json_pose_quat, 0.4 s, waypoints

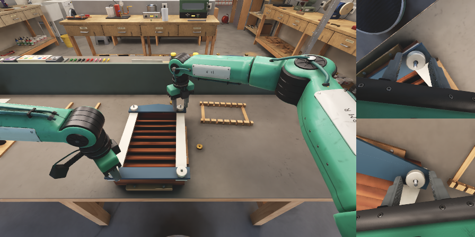R 684 -8 88, 1 0 -100, 46 -89 1, 49. L 361 212 86, -1 0 -100, 71 71 -1, 49. Base. Head 0 44. Camera 138 2 539, 72 0 -70, 0 -100 0
{"right": {"position": [0.684, -0.008, 0.088], "rotation": [0.003, 0.972, 0.236, 0.005], "gripper": 0.049}, "left": {"position": [0.361, 0.212, 0.086], "rotation": [0.004, -0.384, -0.923, 0.002], "gripper": 0.049}, "base": [0.000, 0.000, 0.000], "head": [0.002, 0.766]}

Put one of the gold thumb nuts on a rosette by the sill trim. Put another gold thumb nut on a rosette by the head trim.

{"right": {"position": [0.683, -0.026, 0.135], "rotation": [0.004, 0.976, 0.219, 0.003]}, "left": {"position": [0.376, 0.206, 0.134], "rotation": [0.006, -0.335, -0.942, 0.000], "gripper": 0.046}}
